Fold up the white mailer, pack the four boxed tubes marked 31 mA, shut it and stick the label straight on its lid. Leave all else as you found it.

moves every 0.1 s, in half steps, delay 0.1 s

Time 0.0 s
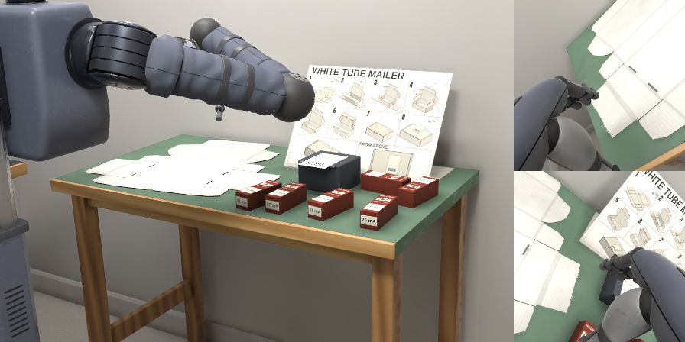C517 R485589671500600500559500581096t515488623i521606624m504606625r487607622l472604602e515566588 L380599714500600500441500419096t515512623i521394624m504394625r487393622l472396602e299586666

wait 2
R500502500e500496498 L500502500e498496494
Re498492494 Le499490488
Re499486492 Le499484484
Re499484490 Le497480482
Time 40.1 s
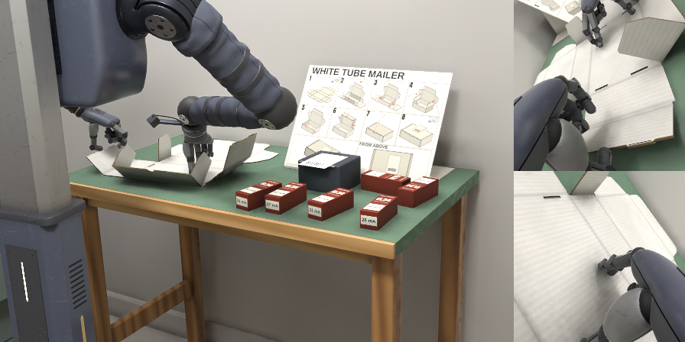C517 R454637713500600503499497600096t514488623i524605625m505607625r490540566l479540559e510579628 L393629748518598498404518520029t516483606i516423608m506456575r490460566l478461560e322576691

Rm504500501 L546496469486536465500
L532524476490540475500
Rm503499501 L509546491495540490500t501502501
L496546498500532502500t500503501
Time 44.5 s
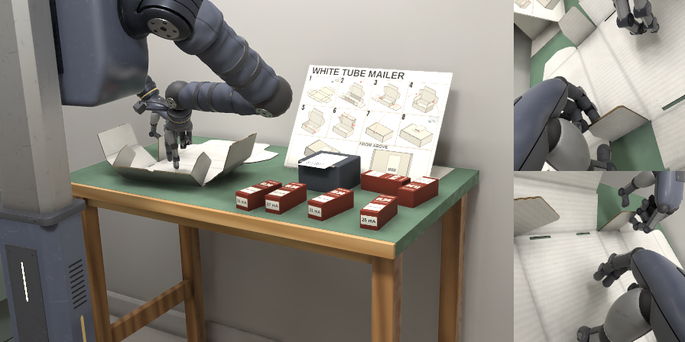C517 R440630715500600500476500597059t515510625i524585626m506584625r490540566l479540559e506574638 L431628762497599511409493541016t516481606i518443608m507457574r490460566l478461560e363570710

R478510503500492500500t500502500i500499500m500499500r499500500l500499500 Li501505500
R480516501500492500500t500494501m500504501r500500501 Lt500499500i500501499
R486520501500490500500t499490501i500502500 Lt501494499i501504497m500500499r500500499l500500499
R494522500500490500500t500495500 Lt501489498i501508495m500500497r500500497l501500497
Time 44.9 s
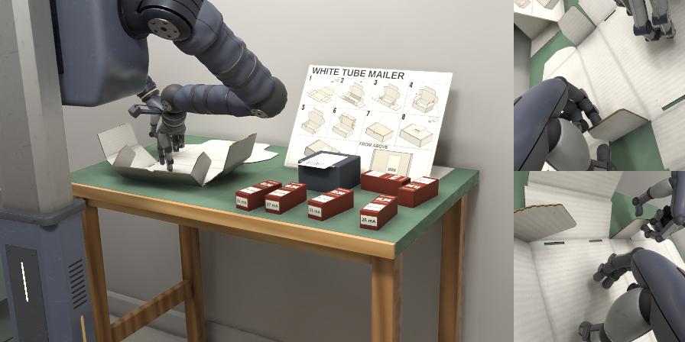C517 R436632715500600500470500595056t515512625i524584626m506583625r490540566l478539559e504574639 L431628762497599511409493541014t516480606i519446608m507457574r490460566l478461560e363570710

R500520498500490500500 Lt502484495i503512492
R500518498500490502500 Lt501486495i502512493m500500497r500500497l501499497
R502516500502492500500 Lt500501502i499498504m500500503r500500502l500500502
R500516500502492500500 Lt500498500i500504500m500500502r500499501l500500502
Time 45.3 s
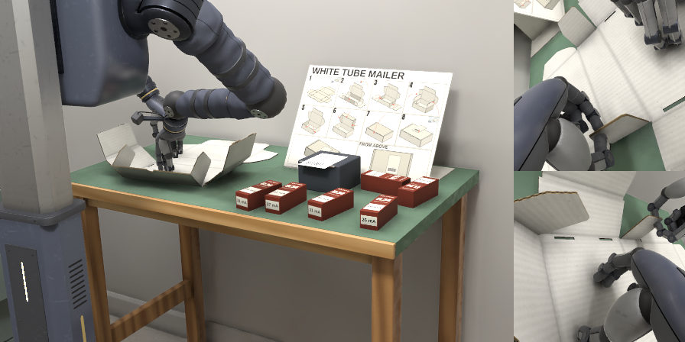C517 R436637715500600500463500593060t515510625i524584625m506584626r490540566l478539559e504575639 L431628762497599511409493541000t517468605i520453604m507457571r490460563l479460557e363570710

R500522496500494500500 Lt501492497i502509496m500500499r500499499l500500499
R503530490 Lt502487494i503512491r500500497
R503532490 Li502512490m500500497r500500497
R505532490 Lt502486492i504514488m500500497r500500497l500499498
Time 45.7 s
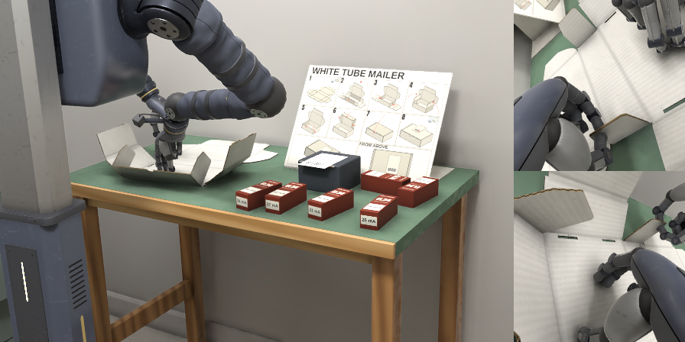C517 R435637715500600501460499592060t515509624i524584625m506584625r490540566l478539559e504574639 L431628762498599511409493541000t517466606i520452607m507457570r491460562l479460556e363570710

Lm500500497l501499498
L498504502i504515488m500500497r499500497l500499498
L494498496502500498500t502488493m500500497l500499498
L487490485506500498500m500500497r500499497l500500498
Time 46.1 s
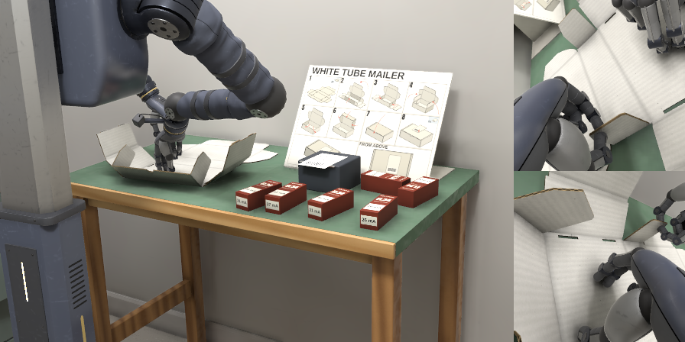C517 R435637715500600501460499592060t515509624i524584625m506584625r490540566l478539559e504574639 L431627761498599512409493541000t517466606i520452607m507456566r490460559l478459553e361571710

Rm501500501 L478484471510500497500
L471484458512500495500i504515487m500499498l500499498
L467492450514500493500r499499499e412520468
Rm501501501 L465498446514498493500e412518462
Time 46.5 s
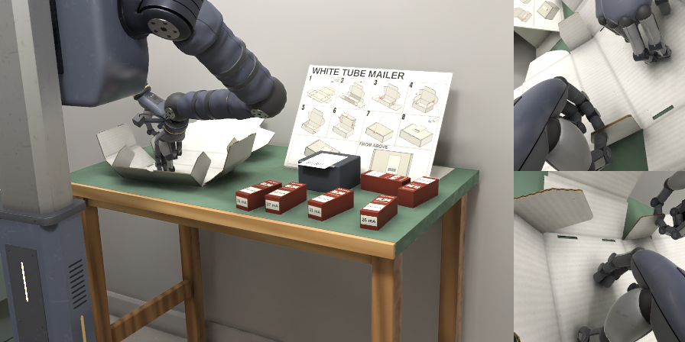C517 R435637715500600501460499592060t515509624i524584625m506584625r490540566l478539559e504575639 L427624755502598520409493541000t518466607i520452607m507456564r490459557l478458551e351574706

L465510444514500495500
Rt501501501 L465520444514500495500t501487492r500499499
Ri500501500 L471530450512500495500
L477534458510500495500
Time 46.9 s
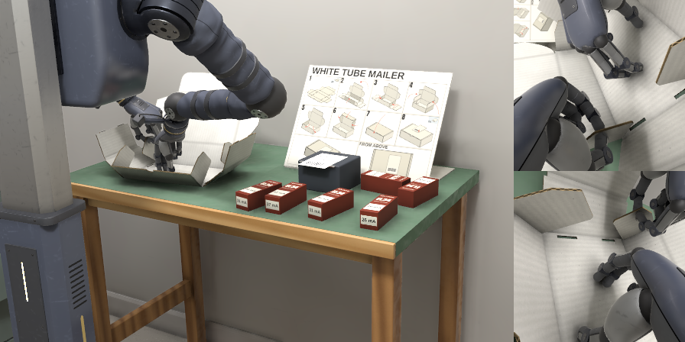C517 R435637715500600501460499592060t515509624i524584625m507584625r490540566l478539559e504575639 L421626745507595531408493540000t518466607i520452607m507455563r490458556l478458551e335578698

R504532492 L482532471508500497500
L487528481506500498500
L493520490
L494518496
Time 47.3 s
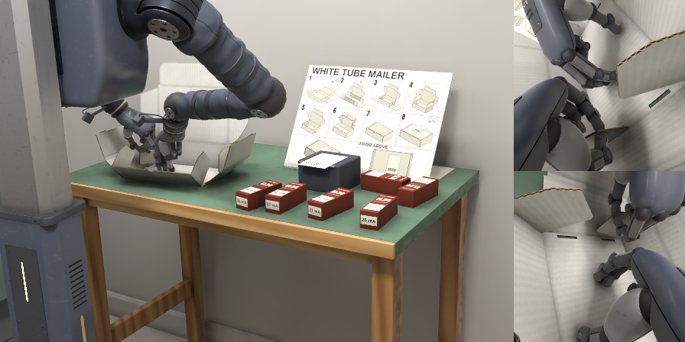C517 R435637715500600500460500592060t515509625i524585625m507584625r490540566l478539559e504575640 L418630739510592538408493540000t517466608i520452606m507455563r490457556l478458551e327580691

hold
hold
hold
hold
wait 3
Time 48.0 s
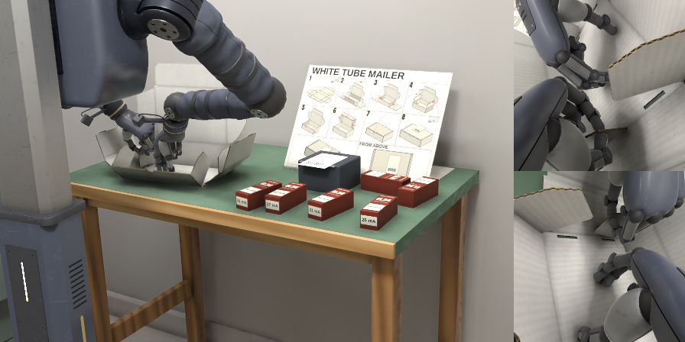C517 R435637715500600500460500592060t515509625i524585625m507585625r490540566l478539559e504575640 L417631738510592538408493540000t517466607i520452606m507455563r490457556l478458551e326580690

hold
Rm500500501
hold
R504530494t501503500i500496500m500497501
R502516496t500511500i500488500m500488500
R504496498i500488500e508494501
R516464493500496500500t500511500i500488500m500488500
R531430488502488500500t500510500i500495500m500489500
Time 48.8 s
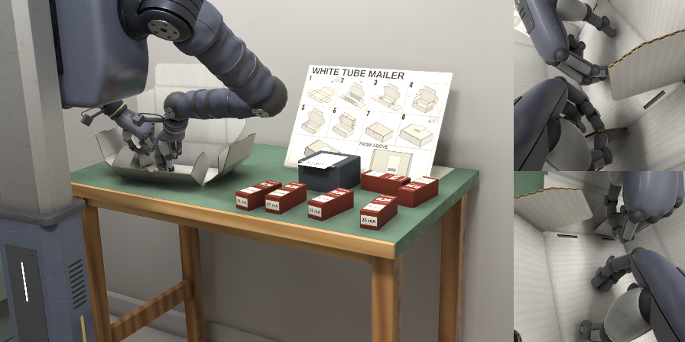C517 R437634714500600500459500591038t515519625i524572625m507573625r490540566l478539559e507573640 L417631739510592537408494540000t517466607i520452606m507455563r490457556l478458551e326580690

R539414482502476496500t500509500i500495500m500495500
R543414479500466494500t500504500i500495500m500495500
R548420471500462494500i500499500m500499500
R555432459502462494500t501510497i499495499m500493498r500500499l501501499
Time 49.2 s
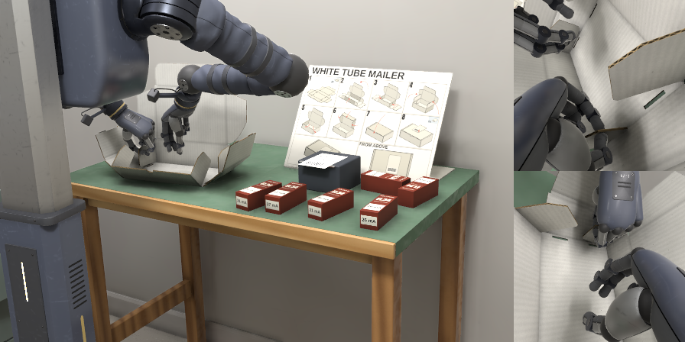C517 R445618710503600502443500582025t515526625i524567625m507567625r490540566l478539559e516563639 L417631739510592537408493540000t517466607i520452606m507455563r490457556l478458551e326580690

R560456444502462494500t500502500i500499500m500499500r499500500l501500501e565436454
R564482432500462494500t500506498i500496499m500497499r500500499l501500500
R558516434500464494500t499497501i500501500m500502501r500500501l500500501
R545542447500468494500
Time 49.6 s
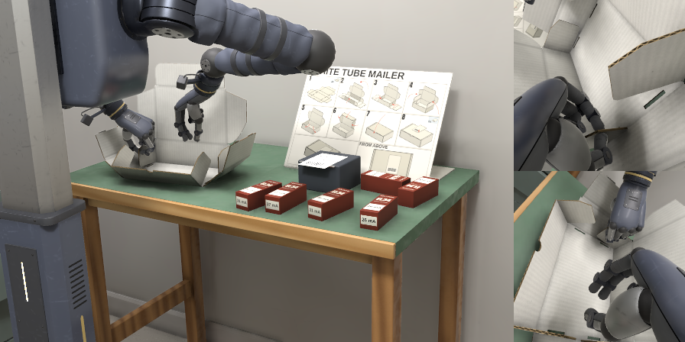C517 R458610698507600506423502563017t515532623i524564625m507563625r490540566l479539559e530550629 L417631739510592537408493540000t517466607i520452606m507455563r490457556l478458551e326580690

R526558470500480496500
R509564491
R500544500
hold
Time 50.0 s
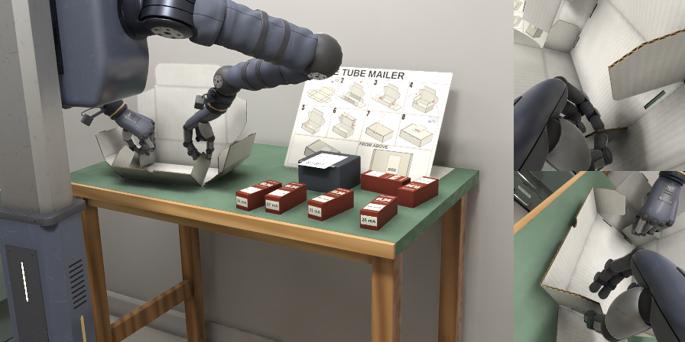C517 R462622692508599507415503553021t515529624i523565625m507565625r490540567l479539560e532552622 L417631739510592537408493540000t517466607i520452606m507455563r490457556l478458551e326580690

R502502502500500500500
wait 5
R500502504
hold
R500500502
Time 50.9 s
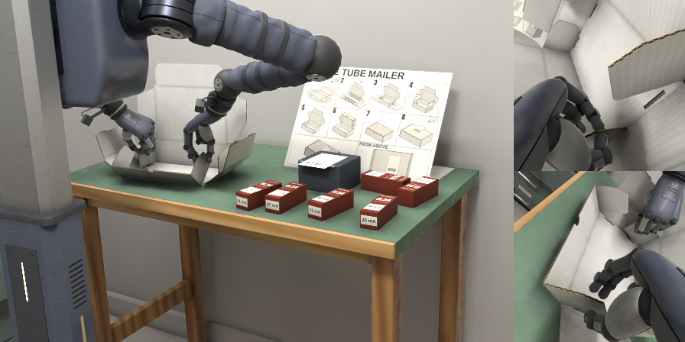C517 R462622692508599507415503553021t515529624i523565625m507565625r490540567l479539560e532552622 L417631739510592537408493540000t517466607i520452606m507455563r490457556l478458551e326580690

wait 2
Rt500505500i500497500m500495500
hold
R498502502t500505500i500496500m500495500
Rt500504500i500496500m500495500
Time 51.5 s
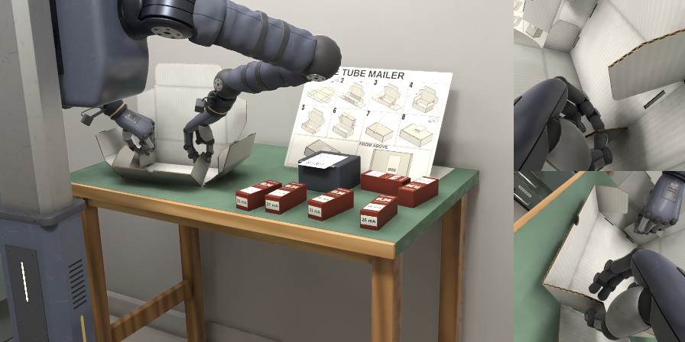C517 R462622692508599507415503553015t515532624i523563625m507561625r490540567l479539560e532552622 L417631739510592537408493540000t517466607i520452606m507455563r490457556l478458551e326580690

Rt500504500m500495500
Rt500504500i500496500m500494500
Rt500504500i500496500m500494500
Rt500504500i500496500m500495500
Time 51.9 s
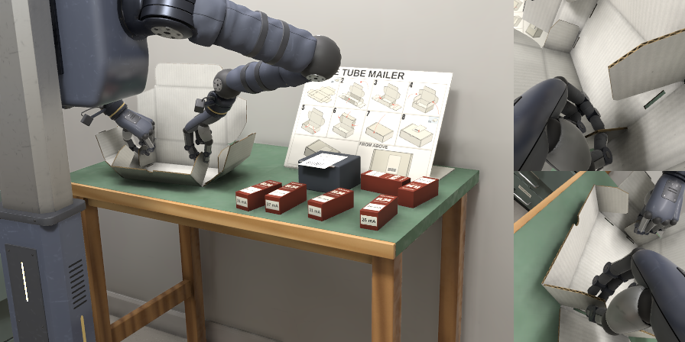C517 R462622692508599507415503553004t515537624i523558625m507555626r490540567l479539560e532552622 L417631739510592537408493540000t517466607i520452606m507455563r490457556l478458551e326580690

Rt500500499i500496500m500499499
Rt500500499i500496500
Ri500496500
Rt501506499i500499500m499496499r500500499
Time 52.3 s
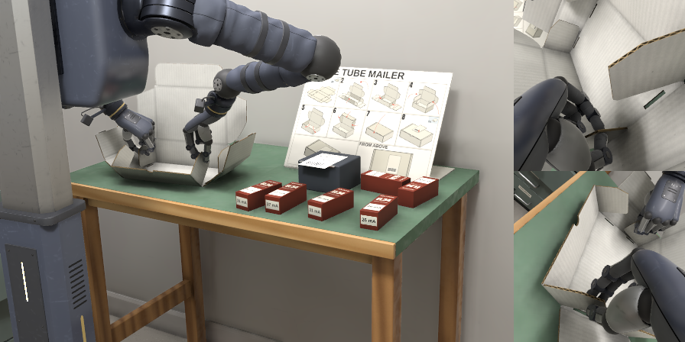C517 R462622692508599507415503553002t515536624i523554625m507554626r490540567l479539560e532552622 L417631739510592537408493540000t517466607i520452606m507455563r490457556l478458551e326580690

Rt502516495i499495498m499491497r500500497l500500498
Rt503526489i498491495m499487493l501500497
Rt503528487i497490494m499486491r500500497
Ri497490495m497485492r500500497l501501497
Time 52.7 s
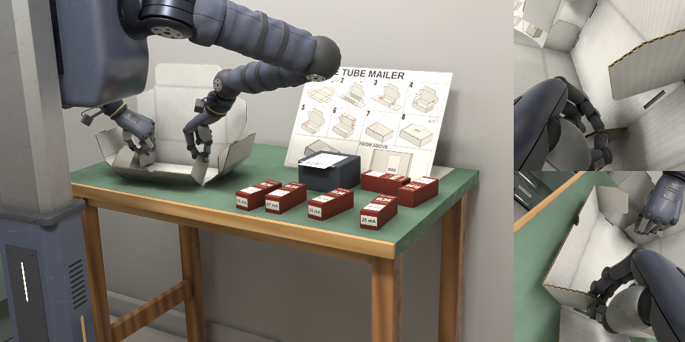C517 R462622692508599507415503553000t515539624i523551625m508553626r490540564l479539558e532552622 L417631739510592537408493540000t517466607i520452606m507455563r490457556l478458551e326580690

Rr500500497
Rt505527488r500500497l500500498
Rt505526488r500500497l500500498
hold
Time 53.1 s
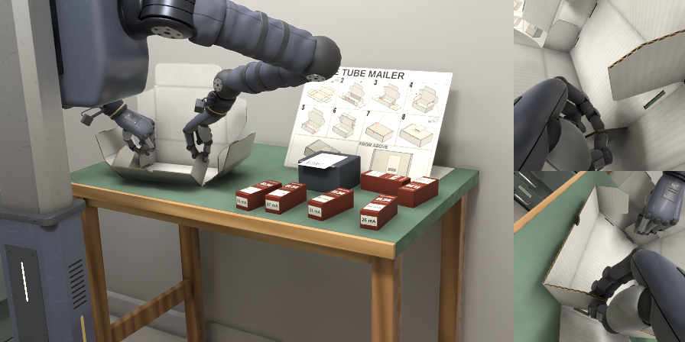C517 R462622692508599507415503553000t514540624i522551624m507553626r490540560l479540555e532552622 L417631739510592537408493540000t517466607i520452606m507455563r490457556l478458551e326580690

Rt504526488m498484491r500501497l500501498
hold
hold
Rm500484491r500501499l500501499
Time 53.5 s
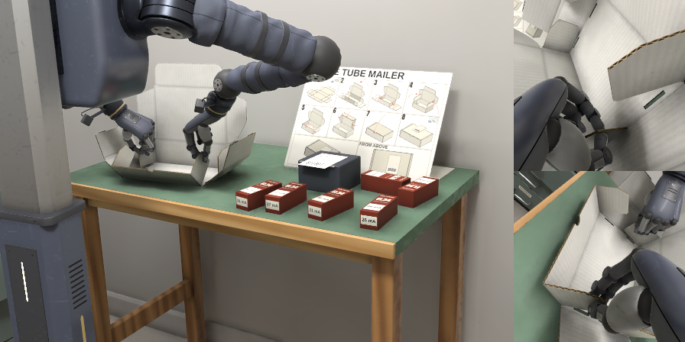C517 R462622692508599507415503553000t514540624i522551624m504553626r490541557l479541552e532552622 L417631739510592537408493540000t517466607i520452606m507455563r490457556l478458551e326580690

R503502508496500504500
R511506517489500511500 Lt500487491i503514489
R516512527485500517500r499501499l500501499
R520516533483500523500
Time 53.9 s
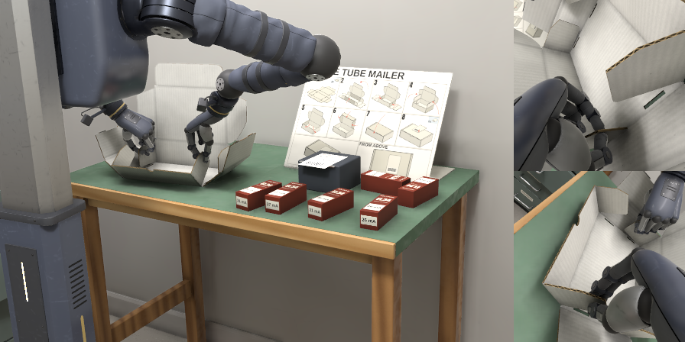C517 R463623694503600502415501553000t515540624i522551624m508552626r490541557l478542552e532552624 L417631739510592537408493540000t517466607i520452606m507455563r490457556l478458551e326580690

R520520533480502525500
R520524531478502525500
R516526529480502525500
R514526527485502521500
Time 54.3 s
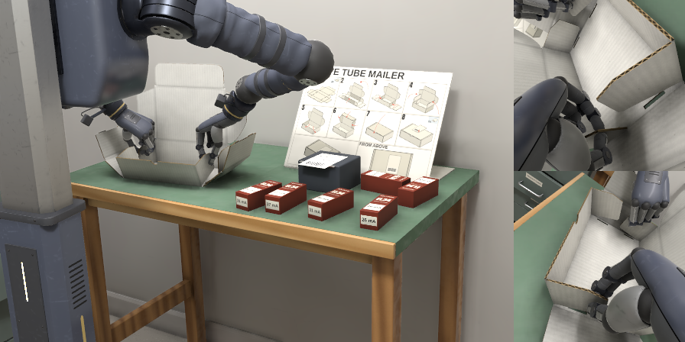C517 R466626699487599489416495554000t515540624i522551624m508553626r490542556l478542551e528556627 L417631739510592538408493540000t517466607i520452606m507455563r490457556l478458551e326580690

R513528519489502513500
R508530504496502506500
R504528496t502525489i499490496m497483489r500501500
hold
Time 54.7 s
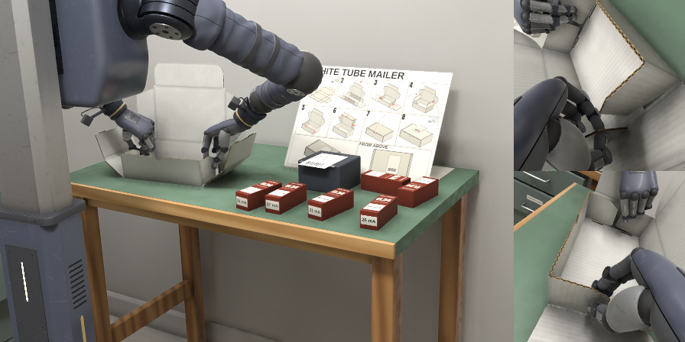C517 R468630702475595481417489555000t515540624i522552624m508553626r490542556l478542550e523561630 L417631739509592537408493540000t517466607i520452606m507455563r490457556l478458551e326580690

Rt504526488i498489495m498485491
hold
hold
hold
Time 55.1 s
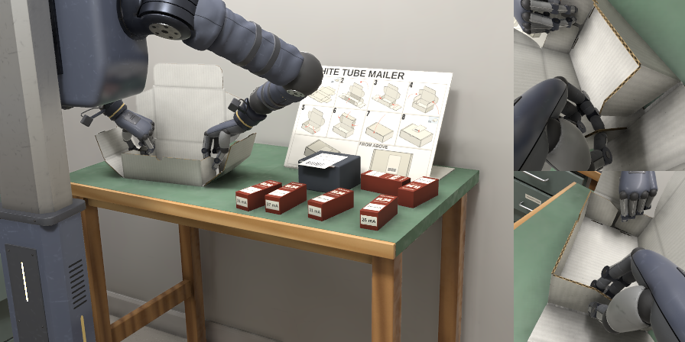C517 R468630702475595483418488555000t514540624i523551624m502553626r490543556l478542550e524561630 L417632738510592537408493540000t517466607i520452606m507455563r490457556l478458551e326580690

hold
L502502504t501489494i503512492
R502522496496500500500 L502500504t500496497i501505497
Lt500501500i500499500
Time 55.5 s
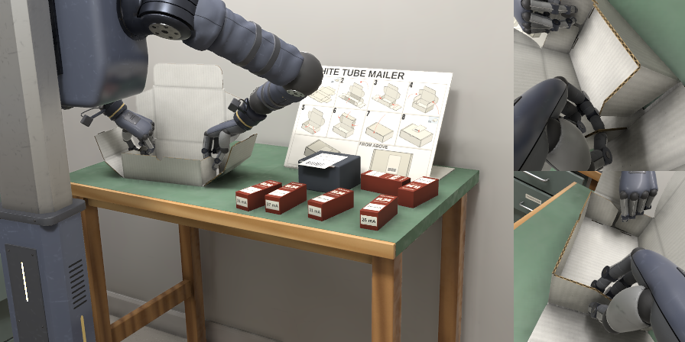C517 R468630702475595483417488555000t514540624i523551624m501553626r490543556l478542550e524561630 L417632738509592537408493540000t517466607i520452606m507455563r490457556l478458551e326580690

L502500506t500502499i500498500
L502498506t500504501i500497501
L502492504t500505501i500496501
L502472502t499509501i498485501m500501504r500502503l500501501
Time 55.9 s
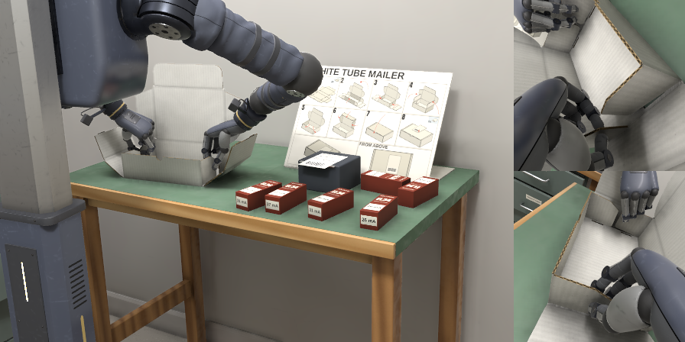C517 R468630702475595483417488555000t514540624i523551624m501553626r490543556l478542550e524562630 L417631739509592537408493539003t517470608i520449607m507455563r490457556l478458551e326580691

L502448502496498500500t499510499i497482500m500501507r500502506l501502505
L498428500486490497500t500505499i498486500m500501507r500501504l500502504
L492420499474482494500t501499498m499500506r500499505l501502505
L480420493464478492500t501497499m499500504r500500505l501501504
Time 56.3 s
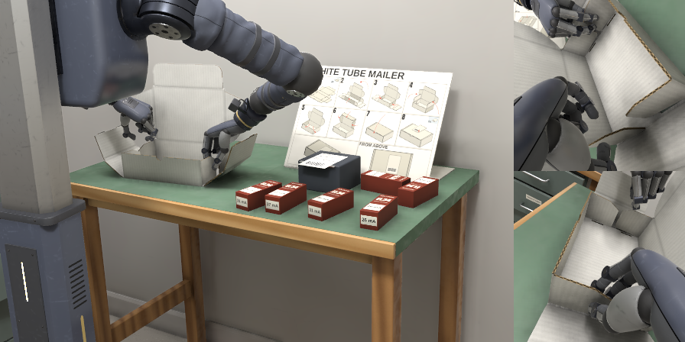C517 R468630702475595483417488555000t514540624i523551624m501553626r490543556l478542550e524562630 L416616738509595529406499533019t517478607i517431607m507457571r490459561l478460555e324576694

L471426486459474489500l501501504
L467432484459474489500m500500502r500501503l500500502
L469442484460476491500l500500501
L481466491474484496500
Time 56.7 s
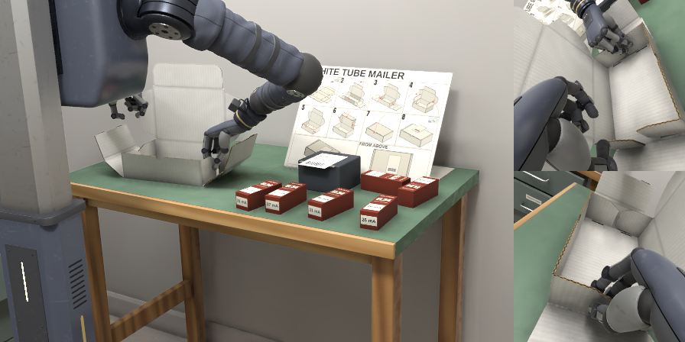C517 R468630702475595483417488555000t514540624i523551624m501553626r490543556l478542550e524562630 L409601733514599503402513513017t517476606i517431607m506457574r490460566l479461559e317571693

hold
hold
hold
hold
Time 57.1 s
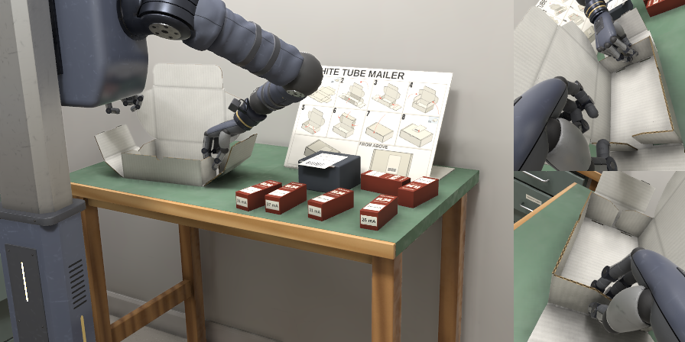C517 R468630702475595483417488555000t514540624i523551624m501553626r490543556l478542550e524562630 L409600732514599499401514510017t517476606i517431607m506457574r490460566l479461559e316570693

hold
L504504506
hold
L502504506
L502502504
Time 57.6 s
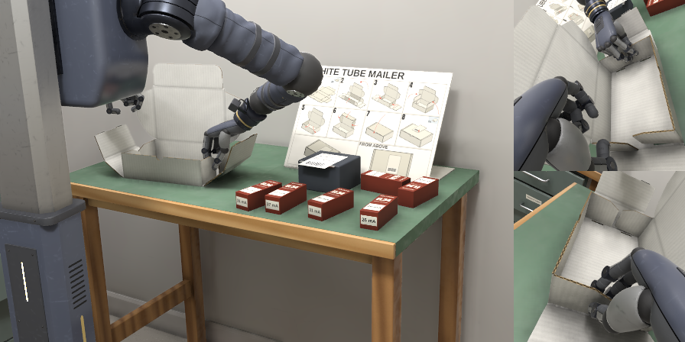C517 R468630702475595483417488555000t514540624i523551624m501553626r490543556l478542550e524562630 L409600733514599499401514510017t517476606i517431607m506457574r490460566l479461559e317570693

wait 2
Lt500501503i499498504m500500502
Lt501508511i500489513m499498516
Lt502521517i502475517m499485536
Lt499530513i503469511m500453545
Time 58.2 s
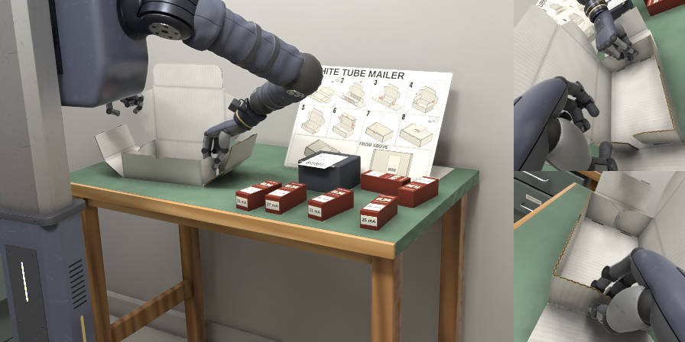C517 R468630702475595483417488555000t514540624i523551624m501553626r490543556l478542550e524562630 L409600733514599499401514510026t518481614i517423618m505457585r490460566l479461559e317570693

Lt500527505i505478503m501442532
Lt498516500i503492500m501459513
Lt498507499i504497499m501477501
hold
